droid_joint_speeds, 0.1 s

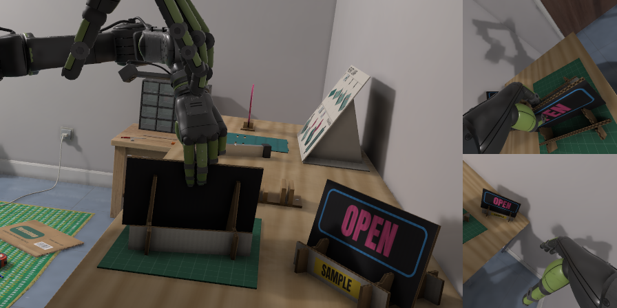R joints 6 114 24 96 110 -79 16, 403 -431 325, 0 0 -100, 100 0 0, 96, tips 15 -12 123, 21 106 124, 4 106 125, -13 107 122, -28 104 102. L joints 100 25 -90 97 93 -61 -9, 481 -13 116, 17 15 -97, -20 97 11, 1, tips 13 -38 124, 24 -52 126, 7 -55 125, -10 -43 56, -22 -42 51. Torso joints 291. Base. Camera 454 -1019 392, 8 97 -22, 99 -6 11

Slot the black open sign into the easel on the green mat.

[0.00, 0.00, 0.00, 0.00, 0.00, 0.00, 0.00, 0.00, 0.000, 0.000, 0.000, 0.000, 0.000, 0.000, 0.000, 0.000, 0.000, 0.000, 0.000, 0.000, 0.000, 0.000, 0.000, -0.01, 0.00, 0.00, -0.03, 0.01, 0.00, -0.04, 1.00, 0.000, 0.000, 0.000, 0.000, 0.000, 0.000, 0.000, 0.000, 0.000, 0.000, 0.000, 0.000, 0.000, 0.000, 0.000, 0.000, 0.000, 0.000, 0.00]
